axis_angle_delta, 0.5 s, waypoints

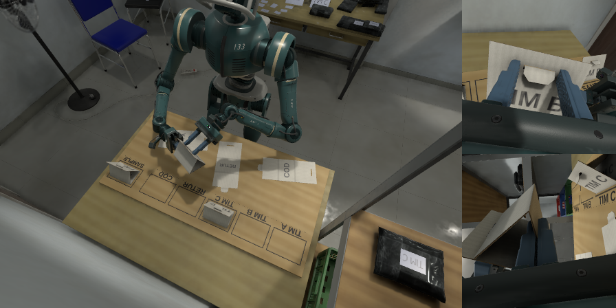R 512 -12 190, 43 90 1, 14 -6 -99, 1. L 501 29 260, 84 -41 -35, -43 -90 2, 46. Base. Camera 896 394 1050, -47 -23 -85, -43 90 0

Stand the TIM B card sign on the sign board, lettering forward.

right position: 0.0 0.0 0.0; rotation: -0.03 -0.54 0.84 0.3; gripper: 0.0
left position: 0.3 -0.1 0.2; rotation: -0.10 0.22 -0.97 0.1
